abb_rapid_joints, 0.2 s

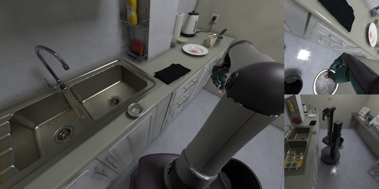R joints 29 21 -1 80 -4 62 -56, 483 -289 901, -35 -45 -82, 84 24 -49, 0, tips 13 39 125, 19 49 122, 4 51 122, -10 40 66, -21 39 59. Torso joints 451. Base. Head 2 48. Camera 20 156 1335, 67 2 -74, 4 -100 0
MoveAbsJ [29.2,20.6,-1.4,79.7,-4.0,61.8,-56.1], vmax, fine, tool0;
g_MoveTo 0.0;
Set_thumb [13.4,38.5,124.9];
Set_index [18.5,49.2,121.6];
Set_middle [4.0,50.7,122.4];
Set_ring [-9.6,40.5,65.8];
Set_little [-21.3,39.1,59.3];
Set_torso [450.7];
Set_base [0.0,0.0,0.0];
Set_head [2.0,48.1];

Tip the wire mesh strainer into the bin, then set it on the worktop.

MoveAbsJ [24.6,22.4,0.5,73.1,-2.4,69.1,-50.1], vmax, fine, tool0;
Set_thumb [19.4,55.9,118.6];
Set_index [19.4,39.9,117.0];
Set_middle [4.4,46.7,120.1];
Set_little [-21.1,39.1,59.4];
Set_base [-0.1,0.1,0.0];
